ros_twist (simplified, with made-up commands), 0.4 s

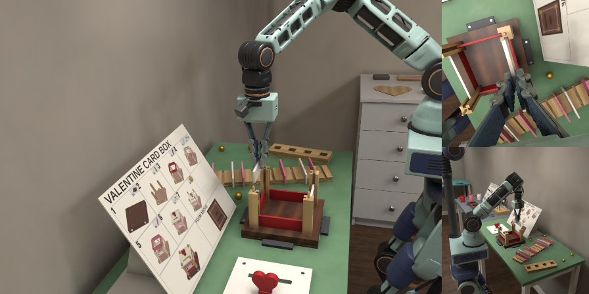R 456 296 1006, 0 0 -100, 99 13 0, 5. Base. Camera 125 1183 1464, 41 -82 -40, -90 -42 -6

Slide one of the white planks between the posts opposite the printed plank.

twist: {linear: {x: -0.002, y: -0.001, z: -0.019}, angular: {x: 0.00, y: 0.01, z: -0.01}}
gripper: {position: 0.000}
cmd_vel: {linear: {x: 0.000, y: 0.000}, angular: {z: 0.000}}
